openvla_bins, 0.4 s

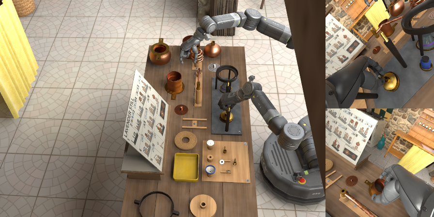R 137 -254 2083, 4 83 55, -100 7 -4, 34, tips 15 13 124, 15 81 126, 6 43 75, -10 40 66, -21 39 60. L 340 -3 2036, 2 65 76, 94 24 -24, 8, tips 14 -35 124, 24 -56 125, 6 -61 125, -10 -43 56, -22 -42 51. Base. Camera 1636, -5 -66 -75

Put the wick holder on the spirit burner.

128 128 128 128 128 128 92 128 128 128 128 128 128 128 128 128 128 128 128 128 128 128 128 129 129 128 128 128 0 128 128 128 128 128 128 128 128 128 128 128 128 128 128 128 128 128 128
